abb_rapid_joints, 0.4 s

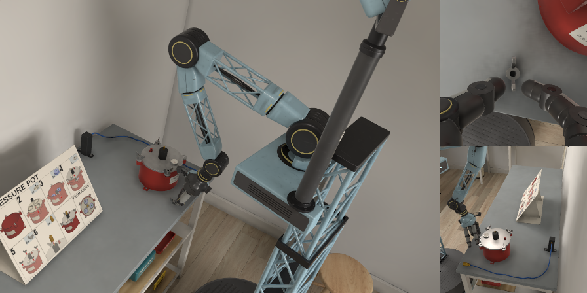R joints -13 72 -2 140 -2 -55 81, 447 81 42, 39 9 -92, 38 -92 7, 18, tips 0 -22 176, 30 124 157, 0 19 178, -30 123 159. Torso joints 755. Camera -314 1270 1355, 39 -72 -58, -77 -60 23
MoveAbsJ [-13.3,71.6,-1.7,139.8,-2.2,-55.0,81.2], vmax, fine, tool0;
g_MoveTo 17.7;
Set_thumb [0.0,-21.7,176.2];
Set_index [30.3,124.4,157.3];
Set_middle [0.0,19.4,177.9];
Set_ring [-30.3,122.7,158.8];
Set_torso [755.1];

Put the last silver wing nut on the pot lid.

MoveAbsJ [-13.2,73.0,-1.6,138.7,-2.1,-55.4,81.1], vmax, fine, tool0;
Set_thumb [0.0,-22.1,176.2];
Set_index [30.3,124.3,157.4];
Set_middle [0.0,19.7,178.2];
Set_ring [-30.3,125.7,156.3];
